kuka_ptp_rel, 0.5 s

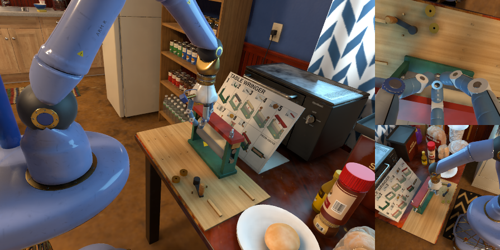R joints 7 26 18 109 -11 48 -58, 491 55 203, 0 0 -100, 26 97 0, 10, tips 0 -13 146, 11 6 146, -12 6 146. Torso joints 557. Base. Camera 101 -522 606, 44 74 -51, 88 -46 9

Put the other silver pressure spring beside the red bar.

PTP_REL {A1 -9.89, A2 7.76, A3 0.88, A4 -22.25, A5 -1.21, A6 14.83, A7 7.76}
GRIP(0.0)
